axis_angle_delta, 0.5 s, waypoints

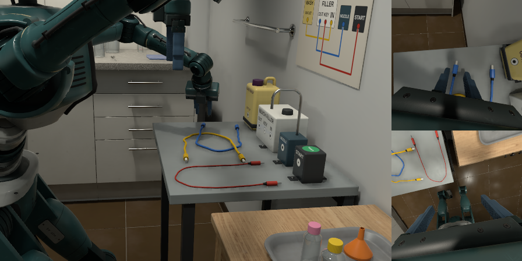R 336 -107 328, 0 0 -100, 0 -100 0, 110. L 510 421 71, 17 48 -86, 95 -32 0, 33. Base. Camera 229 -967 452, 17 94 -31, 98 -17 4

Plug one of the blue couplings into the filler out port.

right position: 0.0 0.0 0.0
left position: 0.4 1.5 -4.8; rotation: 0.92 -0.18 0.35 1.3
